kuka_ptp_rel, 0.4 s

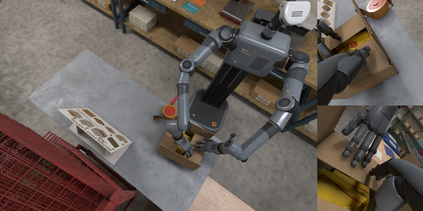R joints 64 38 -64 53 111 -52 -66, 710 -150 118, 12 3 -99, 26 96 6, 96, tips 17 -10 123, 29 106 124, 6 107 125, -18 107 121. L joints 87 22 -123 41 -25 51 105, 641 20 118, -2 28 -96, -9 96 28, 30, tips 58 -103 74, 33 -143 96, 6 -156 98, -22 -145 97. Torso joints 738. Base. Camera 1035 -257 1299, -40 -12 -91, -42 90 7

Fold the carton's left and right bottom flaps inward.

R: PTP_REL {A1 0.09, A2 -1.34, A3 -0.45, A4 -1.63, A5 -0.99, A6 0.03, A7 -0.13}
R: SET_thumb({thumb_x -0.5, thumb_y -2.2, thumb_z -1.1})
L: PTP_REL {A1 -0.17, A2 -0.08, A3 0.01, A4 -0.17, A5 0.01, A6 -0.02, A7 -0.11}
L: GRIP(27.2)
L: SET_middle({middle_x 0.0, middle_y 0.0, middle_z 1.8})
